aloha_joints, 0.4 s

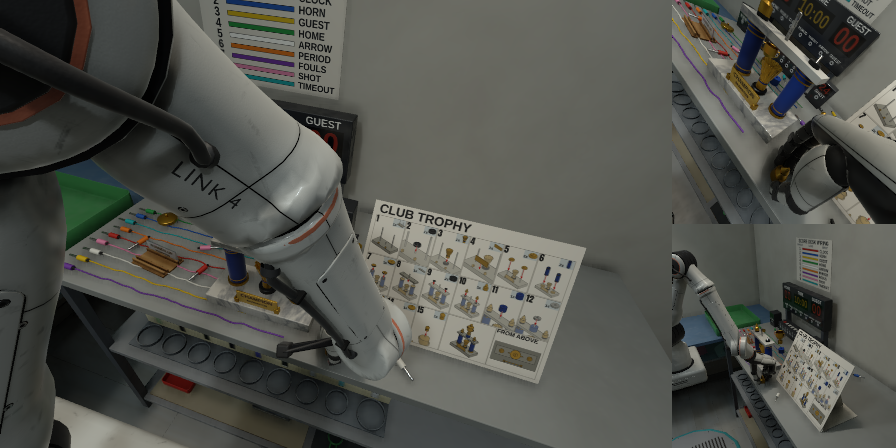R joints 44 19 135 69 38 -145, 444 -188 21, 0 0 -100, 94 34 0, 23, tips 22 43 177, 33 88 178, 9 88 177, -14 57 94, -30 55 85. Torso joints 574. Base. Camera 92 -240 634, 77 16 -62, 26 -96 8
[0.760, 0.334, 2.357, 1.203, 0.672, -2.524, 0.17, 0.022, 0.043, 0.177, 0.033, 0.088, 0.178, 0.009, 0.088, 0.177, -0.014, 0.057, 0.094, -0.030, 0.055, 0.085, 0.574, 0.000, 0.000, 0.000]

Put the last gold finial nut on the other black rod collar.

[0.760, 0.335, 2.358, 1.206, 0.673, -2.529, 0.04, 0.022, 0.045, 0.177, 0.034, 0.087, 0.178, 0.009, 0.084, 0.178, -0.014, 0.057, 0.094, -0.030, 0.055, 0.085, 0.574, 0.000, 0.000, 0.000]
